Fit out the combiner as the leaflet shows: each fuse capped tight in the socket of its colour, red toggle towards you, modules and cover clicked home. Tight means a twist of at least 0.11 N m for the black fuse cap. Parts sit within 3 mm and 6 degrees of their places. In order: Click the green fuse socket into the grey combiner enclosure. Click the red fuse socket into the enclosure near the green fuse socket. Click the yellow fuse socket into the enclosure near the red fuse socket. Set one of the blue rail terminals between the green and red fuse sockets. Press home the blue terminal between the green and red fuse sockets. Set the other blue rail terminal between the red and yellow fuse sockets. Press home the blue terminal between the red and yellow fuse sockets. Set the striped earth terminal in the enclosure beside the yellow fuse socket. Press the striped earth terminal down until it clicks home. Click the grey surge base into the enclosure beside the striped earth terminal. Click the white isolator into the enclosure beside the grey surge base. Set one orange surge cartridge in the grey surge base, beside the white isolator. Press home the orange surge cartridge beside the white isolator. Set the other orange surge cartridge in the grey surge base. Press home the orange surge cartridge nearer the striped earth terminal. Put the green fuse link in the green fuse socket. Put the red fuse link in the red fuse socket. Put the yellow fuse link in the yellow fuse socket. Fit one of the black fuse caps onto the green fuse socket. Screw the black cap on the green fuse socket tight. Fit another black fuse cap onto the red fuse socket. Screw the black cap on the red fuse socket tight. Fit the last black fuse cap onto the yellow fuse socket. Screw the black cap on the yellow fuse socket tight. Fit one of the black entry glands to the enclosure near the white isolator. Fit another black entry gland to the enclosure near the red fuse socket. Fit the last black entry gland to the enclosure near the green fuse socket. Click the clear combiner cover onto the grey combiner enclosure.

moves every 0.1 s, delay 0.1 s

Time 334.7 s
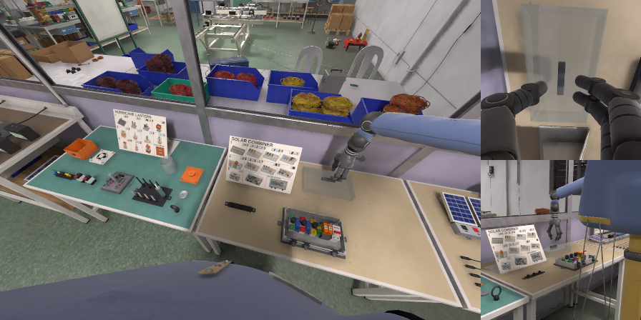C550 R637695384500600500476500403044t500466677i515533678m485532678e674558295

R497523499501499499500t500505500e495512506
R497528499t500505500i500495500m500495500e494514507
R497524499501499500500t500505500i500496500m500496500
R498516500t500501500i500499500m500499500
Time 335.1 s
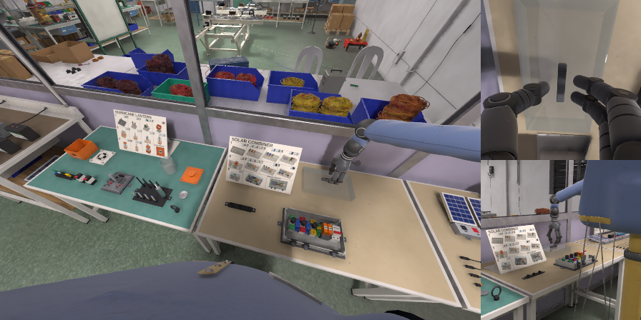C550 R636706384500600500477500403034t500471677i515528678m485527678e672564297

R499507499t500506498i500496499m500495498
Rt500501500i500497500m500498500
Rt500505499i500497499m500496499
Rt500501501i500499501m500499501
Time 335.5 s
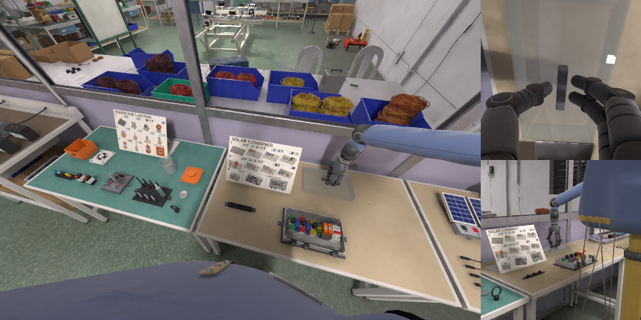C550 R636710384500600501478501403027t500475676i515525677m485524677e672565297

Rt500503501i500497501m500496501
Rt500503501i500497501
Rt500504500i500495500m500495500
Rt500505500i500494500m500494500
